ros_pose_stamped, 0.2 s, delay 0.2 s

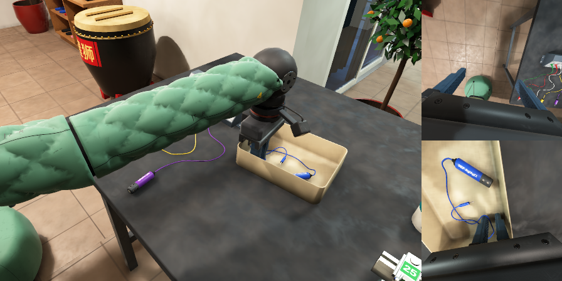R 833 -762 22, 0 0 -100, -96 -27 0, 16. L 854 -67 309, 0 0 -100, 0 -100 0, 110. Camera 463 -1072 455, 47 62 -63, 80 -60 1
right_pose: {position: {x: 0.8335, y: -0.7619, z: 0.0220}, orientation: {x: 0.795, y: -0.606, z: -0.002, w: 0.001}}
right_gripper: {position: 0.0160}
left_pose: {position: {x: 0.8536, y: -0.0666, z: 0.3086}, orientation: {x: -1.000, y: 0.000, z: 0.001, w: 0.001}}
left_gripper: {position: 0.1100}

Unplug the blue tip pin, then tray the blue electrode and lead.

right_pose: {position: {x: 0.8334, y: -0.7615, z: 0.0303}, orientation: {x: 0.795, y: -0.606, z: -0.001, w: 0.002}}
left_pose: {position: {x: 0.8535, y: -0.0665, z: 0.3088}, orientation: {x: -1.000, y: -0.001, z: 0.000, w: 0.001}}
